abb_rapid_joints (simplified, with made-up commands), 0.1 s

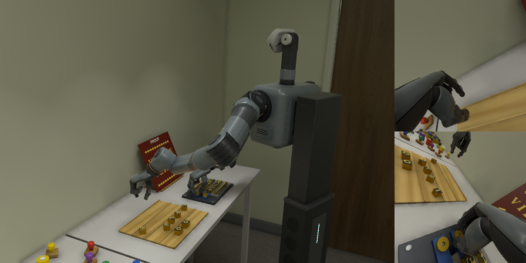R joints 70 14 -116 86 11 -28 85, 404 178 839, 1 2 -100, 48 88 2, 13, tips 16 31 123, 25 60 124, 6 61 124, -13 41 59. L joints -44 63 4 118 14 -45 73, 366 530 934, 3 1 -100, -79 -61 -4, 16, tips 16 -24 123, 25 -68 125, 6 -44 75, -13 -40 66. Torso joints 790. Base. Camera -854 1256 1613, 73 -62 -27, -64 -77 2
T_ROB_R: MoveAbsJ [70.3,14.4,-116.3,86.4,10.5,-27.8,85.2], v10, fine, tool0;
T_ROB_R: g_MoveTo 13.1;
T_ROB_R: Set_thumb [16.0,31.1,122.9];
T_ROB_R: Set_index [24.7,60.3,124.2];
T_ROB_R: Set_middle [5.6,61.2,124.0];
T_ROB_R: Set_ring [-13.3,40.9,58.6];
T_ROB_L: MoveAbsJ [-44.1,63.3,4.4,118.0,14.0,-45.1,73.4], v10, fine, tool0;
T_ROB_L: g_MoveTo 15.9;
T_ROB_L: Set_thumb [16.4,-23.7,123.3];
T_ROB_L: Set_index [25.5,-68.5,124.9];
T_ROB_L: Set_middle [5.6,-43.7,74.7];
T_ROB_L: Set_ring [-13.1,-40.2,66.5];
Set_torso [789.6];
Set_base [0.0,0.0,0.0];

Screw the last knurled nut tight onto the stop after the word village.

T_ROB_R: MoveAbsJ [67.5,14.0,-113.8,87.6,10.8,-36.5,89.3], v150, fine, tool0;
T_ROB_R: g_MoveTo 0.0;
T_ROB_R: Set_thumb [20.7,61.7,109.4];
T_ROB_R: Set_index [23.7,45.1,118.2];
T_ROB_R: Set_middle [5.6,47.1,117.2];
T_ROB_R: Set_ring [-13.3,41.3,57.8];
T_ROB_L: MoveAbsJ [-44.0,63.3,4.3,117.9,14.0,-45.1,73.5], v10, fine, tool0;
T_ROB_L: g_MoveTo 16.0;
T_ROB_L: Set_thumb [16.4,-23.8,123.3];
T_ROB_L: Set_index [25.3,-68.6,124.9];
T_ROB_L: Set_middle [5.6,-43.6,74.3];
T_ROB_L: Set_ring [-13.2,-40.5,66.3];
